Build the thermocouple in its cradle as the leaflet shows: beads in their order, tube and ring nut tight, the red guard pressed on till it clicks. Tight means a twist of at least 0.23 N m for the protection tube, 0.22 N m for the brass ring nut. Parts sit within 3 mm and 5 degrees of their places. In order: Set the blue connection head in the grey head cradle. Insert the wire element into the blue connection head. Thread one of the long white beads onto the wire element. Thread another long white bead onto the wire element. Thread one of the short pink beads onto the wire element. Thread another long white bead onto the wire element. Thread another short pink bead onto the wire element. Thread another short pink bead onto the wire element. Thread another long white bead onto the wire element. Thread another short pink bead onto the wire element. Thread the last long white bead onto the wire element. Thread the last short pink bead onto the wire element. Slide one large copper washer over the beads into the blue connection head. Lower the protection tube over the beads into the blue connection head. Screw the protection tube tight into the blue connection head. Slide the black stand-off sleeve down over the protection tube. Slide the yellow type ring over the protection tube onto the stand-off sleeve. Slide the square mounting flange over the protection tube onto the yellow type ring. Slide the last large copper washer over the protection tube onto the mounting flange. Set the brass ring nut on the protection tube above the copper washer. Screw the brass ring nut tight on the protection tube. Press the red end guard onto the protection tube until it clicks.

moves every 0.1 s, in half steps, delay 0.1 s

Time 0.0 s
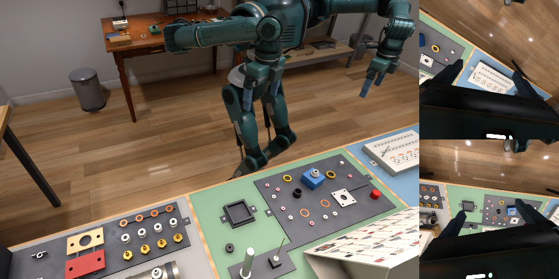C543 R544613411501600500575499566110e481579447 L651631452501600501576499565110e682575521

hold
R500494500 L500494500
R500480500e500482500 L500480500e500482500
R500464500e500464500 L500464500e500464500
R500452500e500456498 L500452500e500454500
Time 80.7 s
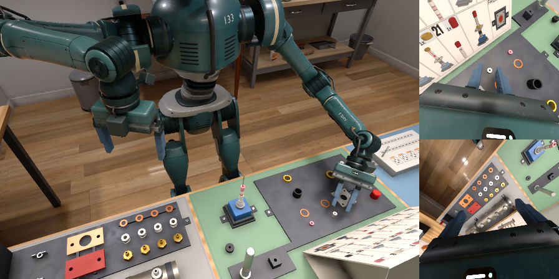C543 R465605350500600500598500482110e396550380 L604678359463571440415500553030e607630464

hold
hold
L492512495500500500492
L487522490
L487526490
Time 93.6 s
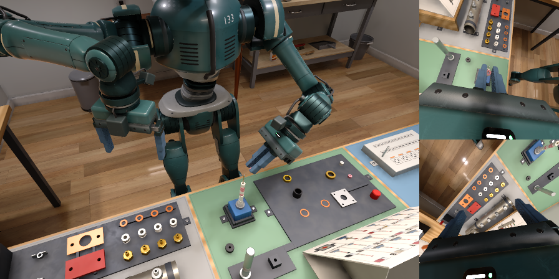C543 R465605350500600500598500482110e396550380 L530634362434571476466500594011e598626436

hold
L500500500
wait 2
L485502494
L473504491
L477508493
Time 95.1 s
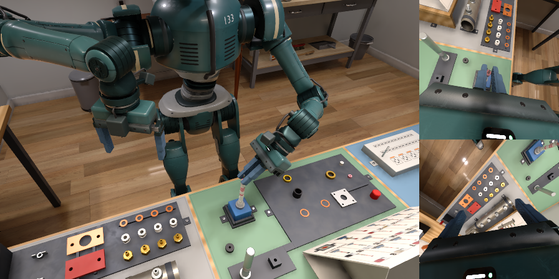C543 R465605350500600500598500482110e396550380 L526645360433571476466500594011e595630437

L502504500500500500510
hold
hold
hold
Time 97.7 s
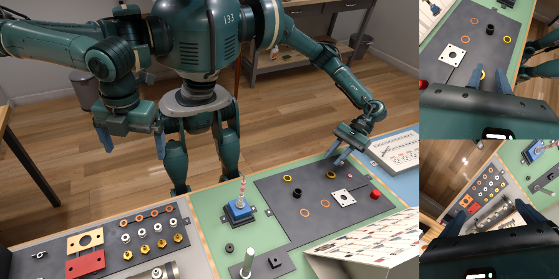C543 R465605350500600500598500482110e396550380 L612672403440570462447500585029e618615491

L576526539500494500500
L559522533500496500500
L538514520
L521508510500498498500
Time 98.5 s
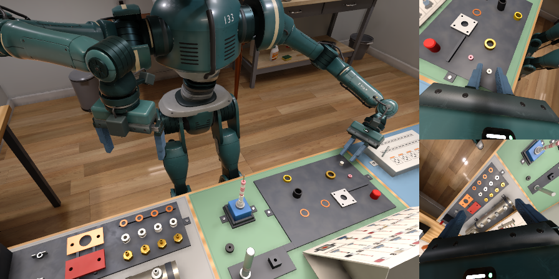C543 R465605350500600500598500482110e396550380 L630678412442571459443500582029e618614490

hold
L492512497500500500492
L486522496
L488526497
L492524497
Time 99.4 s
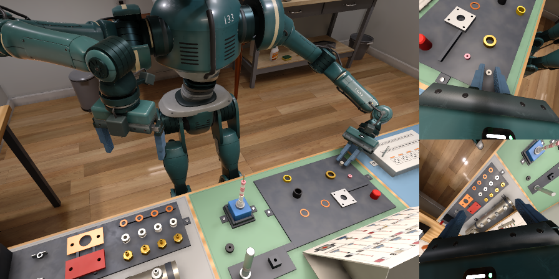C543 R465605350500600500598500482110e396550380 L627684411442571459443500582021e616618489

L500502500
L500500500500500500486
hold
hold
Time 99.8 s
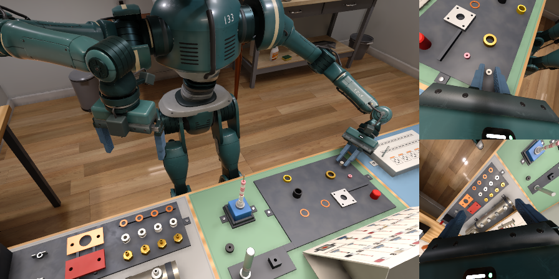C543 R465605350500600500598500482110e396550380 L627685411442571459443500582019e616618489

hold
hold
L500500500500500500496
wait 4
L498480500
L492456497
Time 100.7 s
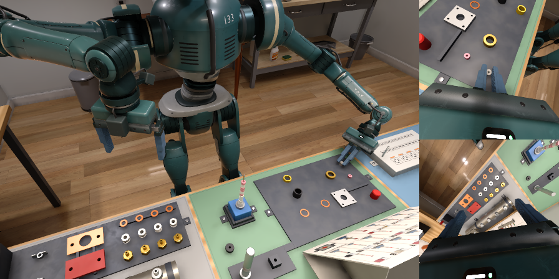C543 R465605350500600500598500482110e396550380 L627685411442571459443500582012e616618489

L472438485500502500500
L445432470500504502500
L424438459500506500500e505488507
L413450454500508500500
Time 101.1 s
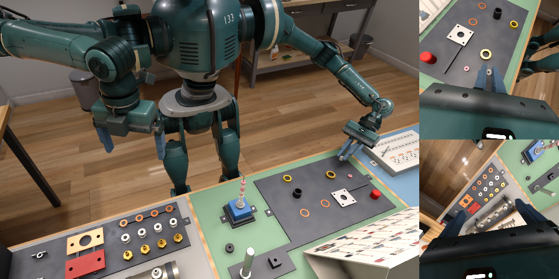C543 R465605350500600500598500482110e396550380 L621673408442571460444500583012e619612493

L407456451500508502500
L409456452500508502500
L409456450500508500500
L411456452500508500500
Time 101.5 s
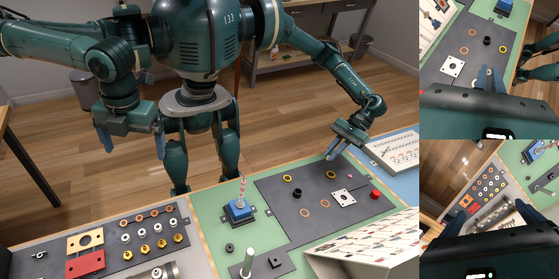C543 R465605350500600500598500482110e396550380 L602662398439571464449500586012e619613490

L409456452500508502500
L409456452500508502500
L409456450500508500500
L409456450500508500500
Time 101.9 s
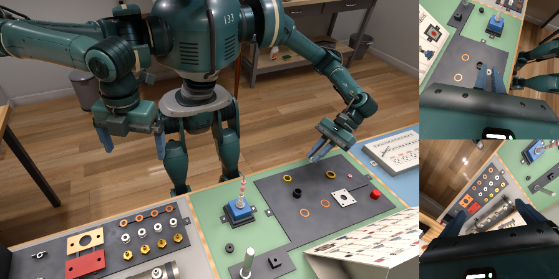C543 R465605350500600500598500482110e396550380 L582653387437571468454500589012e618617480

L409456452500508502500
L409456452500508502500
L411456450500508500500
L409458450500508500500e464516409
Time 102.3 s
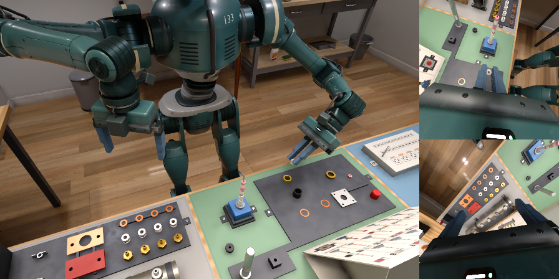C543 R465605350500600500598500482110e396550380 L562643376435571472460500592012e614622463

L407462451500508500500e458514411
L408468456500506500500
L418480461
L431492470498502502500
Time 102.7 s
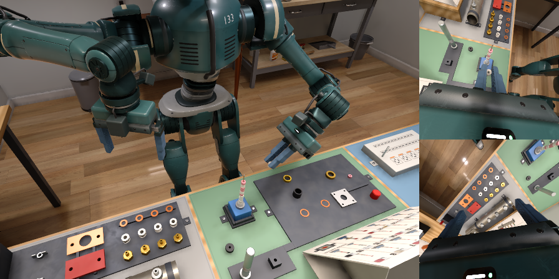C543 R465606350500600500598500482110e396550380 L542635366434571476465500594012e606624443

L456500481
L477500489
L490502497
L494500499
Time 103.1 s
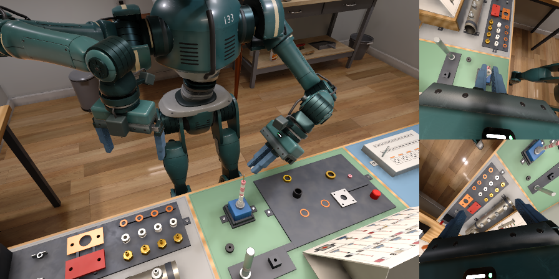C543 R465605350500600500598500482110e396550380 L531634362433571476466500594012e600625436

L498500500
hold
hold
hold
L486502496
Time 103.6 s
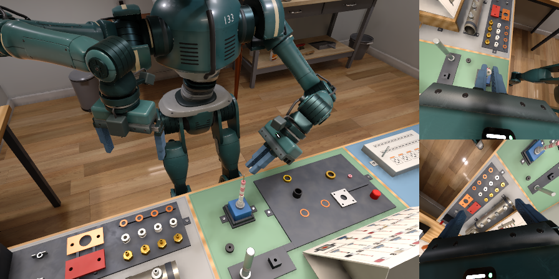C543 R465605350500600500598500482110e396550380 L530634361433570476466500594012e600625436

L475506493
L476508495
L484510498
L494512499
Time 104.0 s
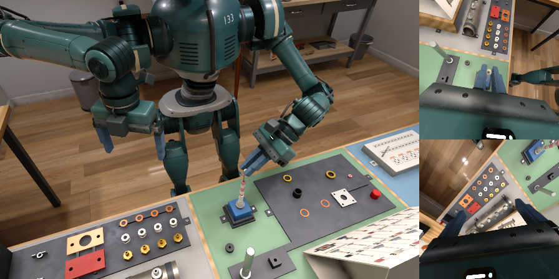C543 R464606350500600500598500482110e396550380 L526635360433571476466500594012e598625434

L498516498
L500526500
L500534500
L502528500
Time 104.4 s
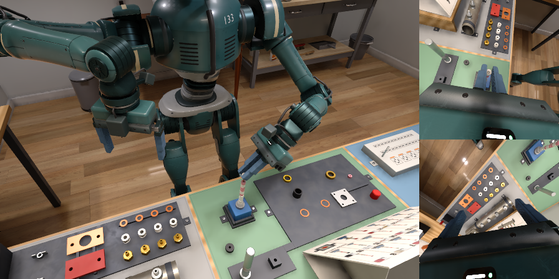C543 R465606350500600500598500482110e396550380 L526640360433570476466500594012e597627435

L500518500
L500510500
L500504500500500500510
hold
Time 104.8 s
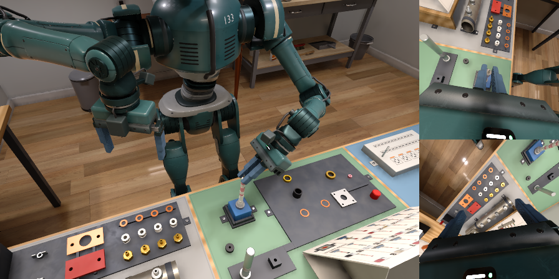C543 R465605350500600500598500482110e396550380 L526643360433570476466500594012e596628437

hold
hold
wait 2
L517496506
L539494514500498500508
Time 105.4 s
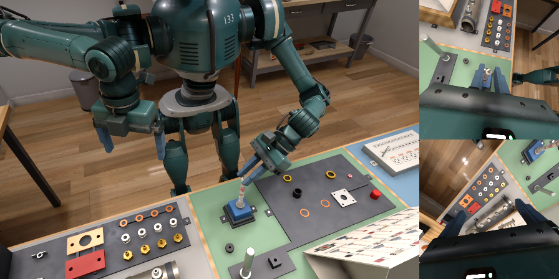C543 R465606350500600500598500482110e396550380 L526643360433570476466500594022e596628437

L566504525
L585518532500496500500e540500561
L593528533500494500500e539500569
L593532533502492500500e536494570
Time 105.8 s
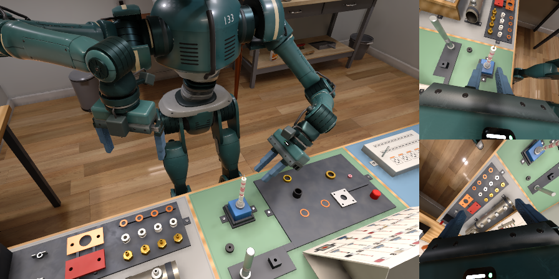C543 R465606350500600500598500482110e396550380 L541645366434570474463500593030e604627446

L595534533500492500500e534488570
L597534535500492498500e530486570
L595536535500492498500
L595536533500492500500
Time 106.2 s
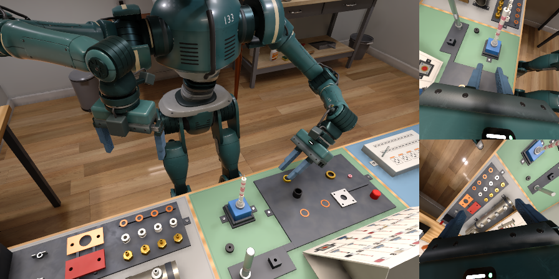C543 R465605350500600500598500482110e396550380 L562653373436571470458500591030e611625461

L595534533500492500500
L595534533500492500500
L595534533500492500500
L595534533500492500500
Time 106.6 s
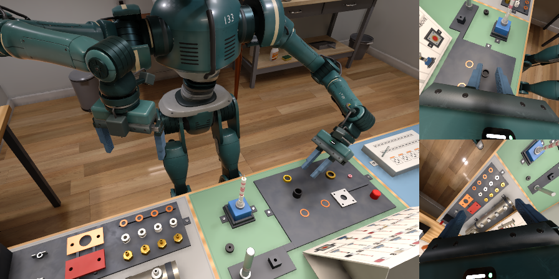C543 R465606350500600500598500482110e396550380 L583660380437570466452500588030e616621473

L595534533500492498500
L595534533500492498500
L597534533500492500500
L597534533500492500500
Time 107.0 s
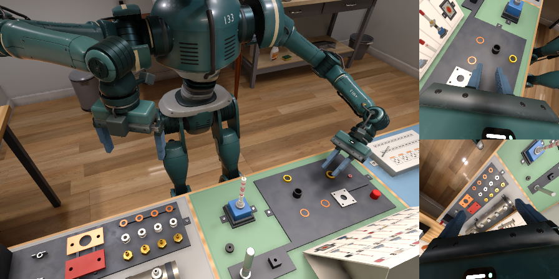C543 R465605350500600500598500482110e396550380 L604668387440570462447500585030e618618480

L595536535502492500500
L591534532500492498500
L578528527500494498500
L560522521500496500500
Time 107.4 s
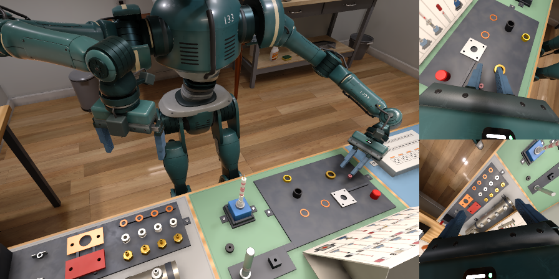C543 R465605350500600500598500482110e396550380 L624675394442571459442500582030e618617480

L537514512500496500500
L519508506
L510504503
hold
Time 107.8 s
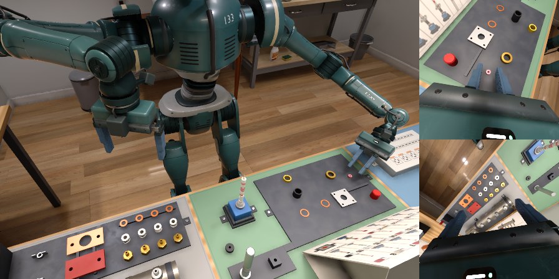C543 R465605350500600500598500482110e396550380 L631678397443570458441500580030e618617477

hold
L500500500
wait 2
L494510497500500500492
L487522494
L485528494
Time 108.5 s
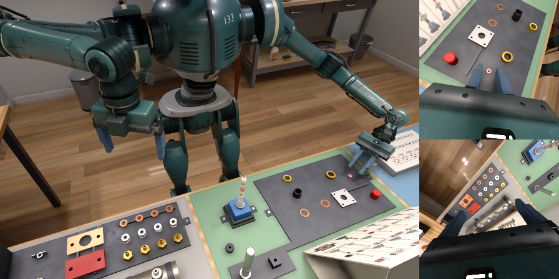C543 R465605350500600500598500482110e396550380 L631679397443571458441500581026e618618476

L490526497
L496518500
L500510500
L500506500
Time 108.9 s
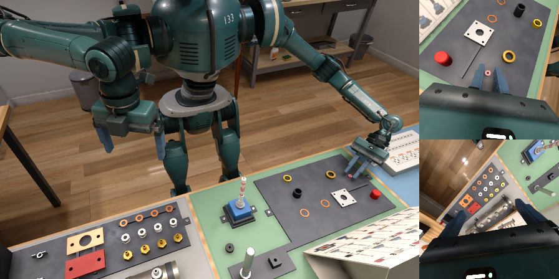C543 R465605350500600500598500482110e396550380 L629684396443570458441500581022e616620475

hold
hold
L500500500500500500486
hold
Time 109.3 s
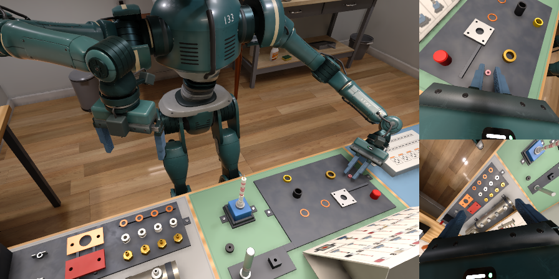C543 R465605350500600500598500482110e396550380 L629685396443570458441500581022e616620475

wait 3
L500500500500500500495
hold
hold
L498480500
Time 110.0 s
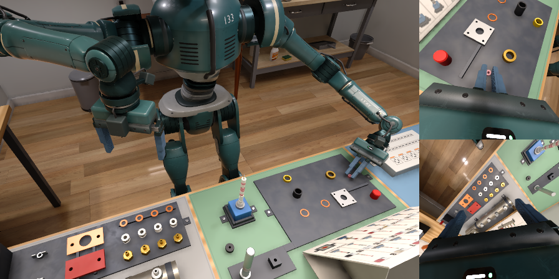C543 R465605350500600500598500482110e396550380 L629685396443570458441500581012e616620475

L492458497
L473440489500502500500
L446432480500506500500e509484527
L422438473500508500500e506490519
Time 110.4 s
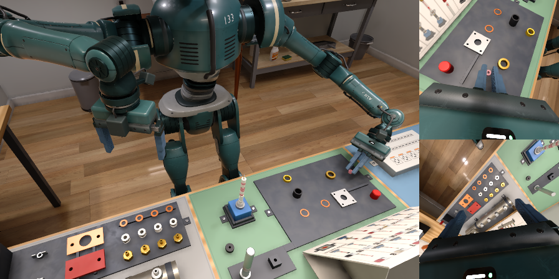C543 R465605350500600500598500482110e396550380 L625675394443571458441500581012e618617479

L409448470502508502500e501496508
L405454467500508502500
L405456465500510502500
L405456465500510500500
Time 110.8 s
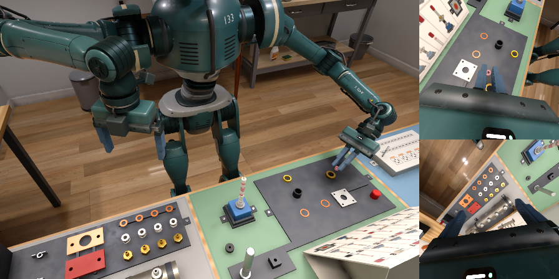C543 R465605350500600500598500482110e396550380 L605664388440571462447500585012e619616481

L405454465500510500500
L405454467500508502500
L407456467500508502500
L407456467500510500500
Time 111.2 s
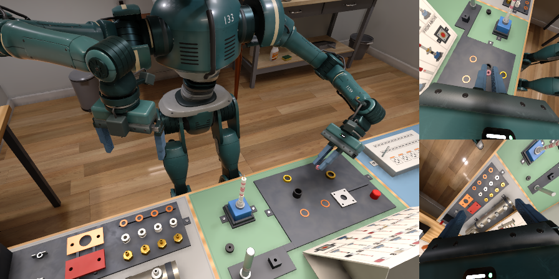C543 R465605350500600500598500482110e396550380 L585654381438571467452500588012e618617475

L405456467500510500500
L405456465500508500500
L407456466500508502500
L407456467500508502500
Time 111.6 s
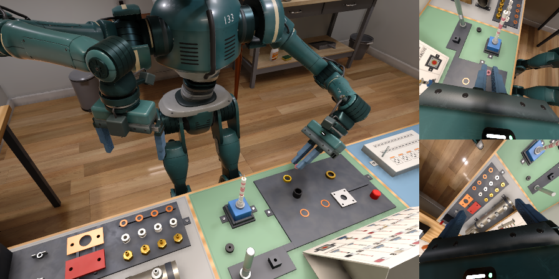C543 R465605350500600500598500482110e396550380 L564644373436571471459500591012e615620463

L405456467500510500500e466512424
L405460465500508500500e460512421
L405470465500508500500
L417484469
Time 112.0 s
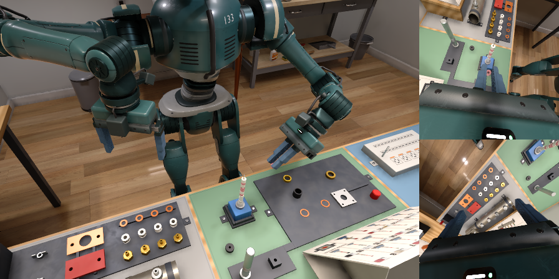C543 R464606350500600500598500482110e396550380 L544635366434571475465500593012e608623447

L436494475
L459498485
L479500494
L490502497
